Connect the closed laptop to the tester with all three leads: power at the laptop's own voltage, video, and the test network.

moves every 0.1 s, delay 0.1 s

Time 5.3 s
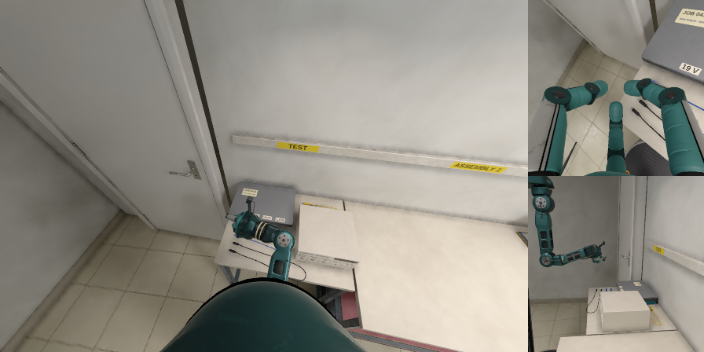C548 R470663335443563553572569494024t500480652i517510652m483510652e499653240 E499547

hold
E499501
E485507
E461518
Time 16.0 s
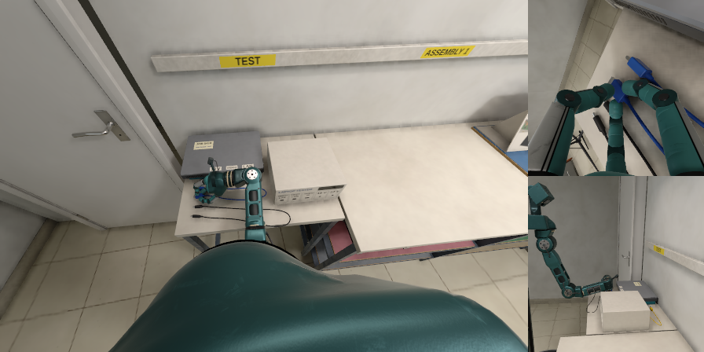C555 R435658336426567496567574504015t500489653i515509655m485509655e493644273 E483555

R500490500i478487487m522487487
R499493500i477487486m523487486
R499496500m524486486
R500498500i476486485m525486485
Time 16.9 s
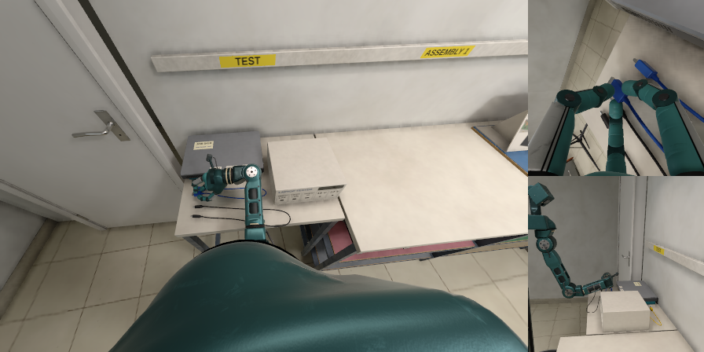C555 R435655336426567496567574503014t500489653i515509655m485509655e494644273 E483555

R546491486498516496500i471483480m530483480
R553491483498518497500i470483479m530482479
R554495483499518499500i469482478m531482478
R553500483500519501500i468482477m532482477
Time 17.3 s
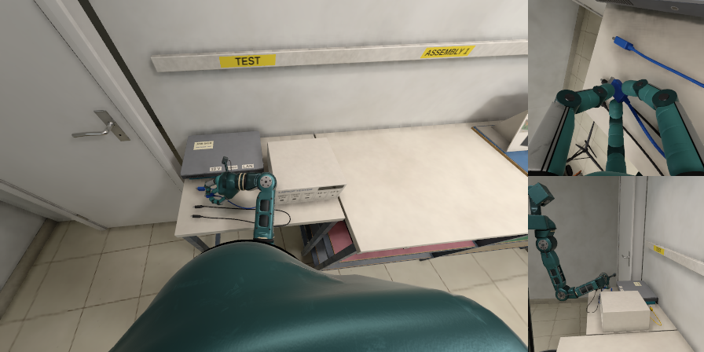C555 R451652331429570509569571489014t500489653i515509655m485509655e498647263 E483555

R553503483500519502500m533481477
R553504483500518503500i467481476m533481476
R554504484501519503500i466480475m534480475
R554504485501520502500i465480474m535480474
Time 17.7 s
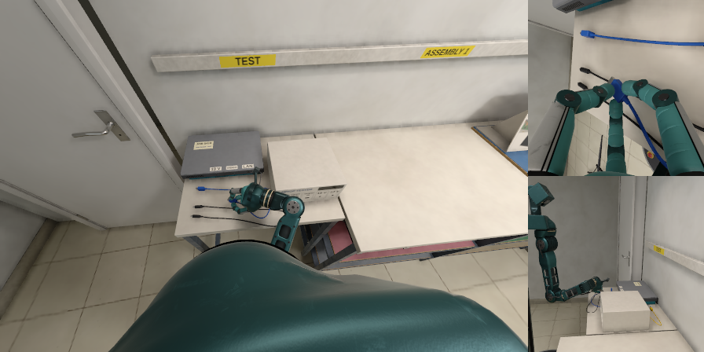C555 R478653324433567531560574468014t500489653i515509655m485509655e497650244 E483555

R554503487500521500500i465480473
R554501488499522499500m535480473
R554500489498522499500i465480472
R554500490498523499500
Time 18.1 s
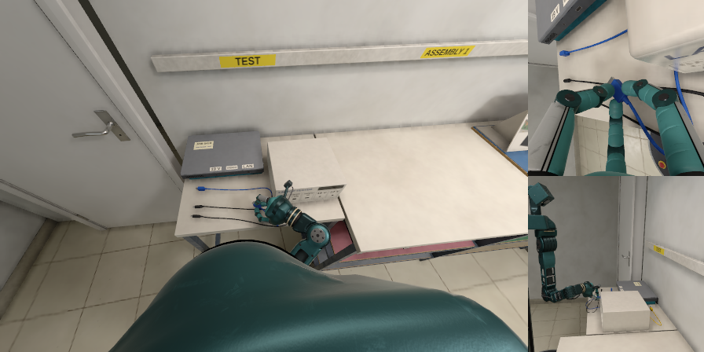C555 R501653318446567551546574452014t500489653i515509655m485508655e494650240 E483555

R555499491498524498500m535480472
R555500491499524498500
R554501492501524498500
R552503492502524499500
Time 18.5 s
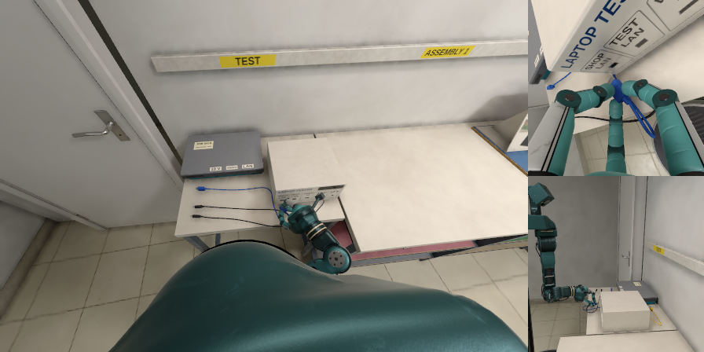C555 R525653315467568565528573438014t500489653i515509654m485508654e493650240 E483555

R547504493502521499500
R535504497502516498500
R523503501502511498500
R510502503
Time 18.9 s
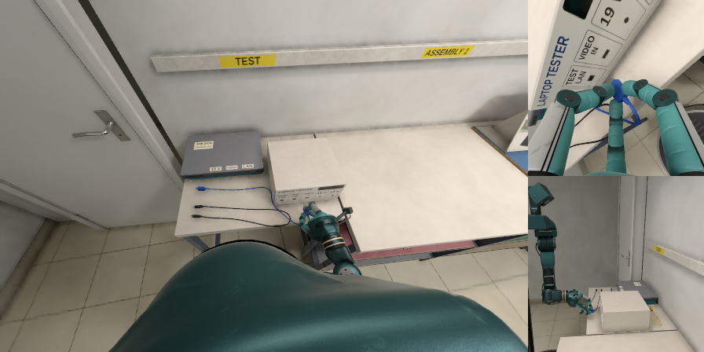C555 R543654313487566574511575435014t500489653i515509654m485508654e492650240 E483555

R503501503
hold
hold
R499499506500501500500
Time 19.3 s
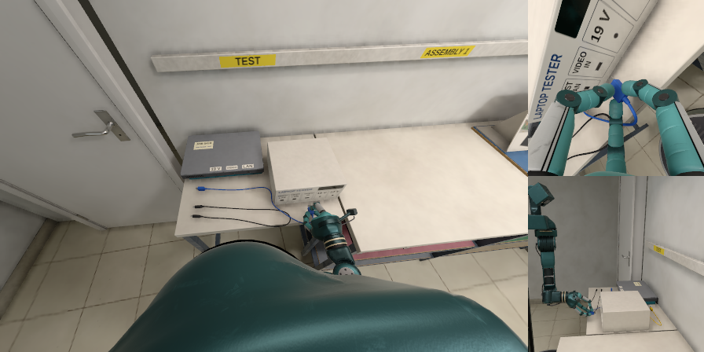C555 R545655314489566575510575435014t500489653i515509654m485508654e492650240 E483555

R498499511499501500500
R498500512
R498500511499500500500
R498500510
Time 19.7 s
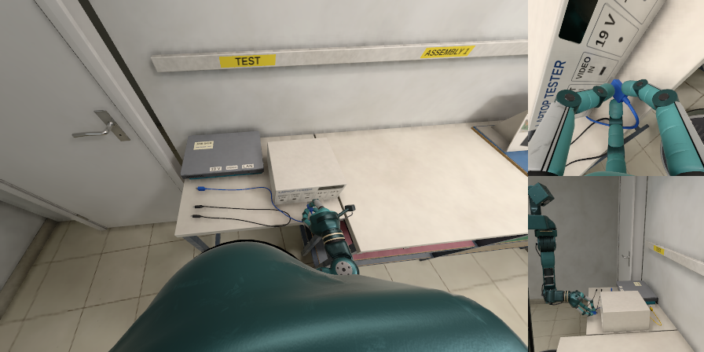C555 R544655318490567574509575434014t500489653i515509654m485508654e493650240 E483555

R499500509
R499500507
R499500506
R500500505
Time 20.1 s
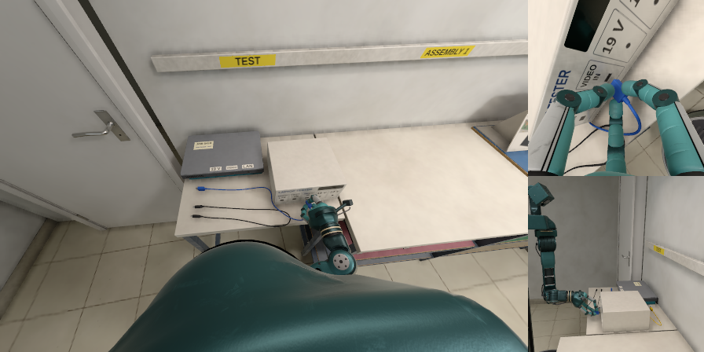C555 R543655322490567574509574434014t500489653i515509654m485508654e494650241 E483555

R500500504
R500500503
R500500503
hold
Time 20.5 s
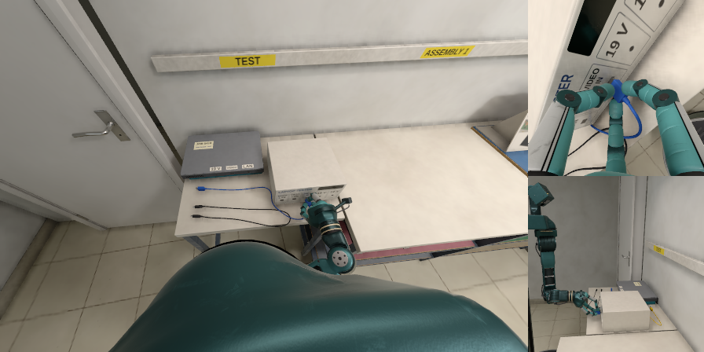C555 R543655323490567574509574434014t500489653i515509654m485508654e495650241 E483555

hold
R500500504
R499501506
R499501507
